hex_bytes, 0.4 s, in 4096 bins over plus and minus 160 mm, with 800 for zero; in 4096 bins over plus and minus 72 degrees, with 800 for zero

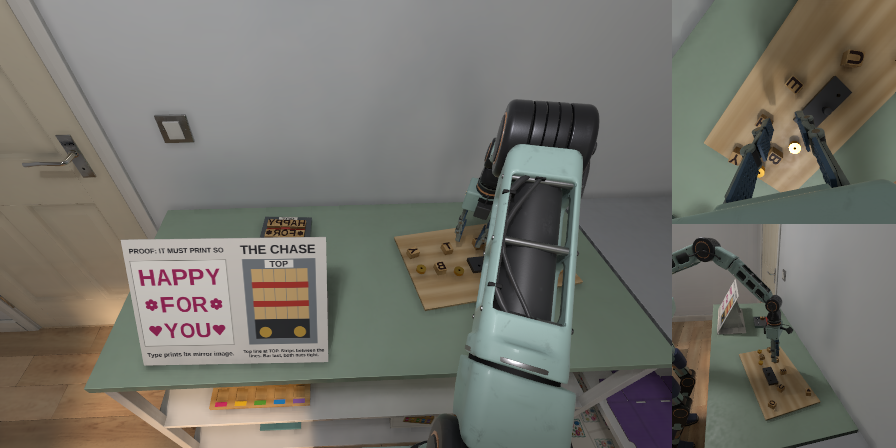R 373 678 627, 4 100 7, 90 0 -44, 41. Base. Camera 1567, 0 71 71, 100 0 0

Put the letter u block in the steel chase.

A51CA785A7F4819A13B33800800800
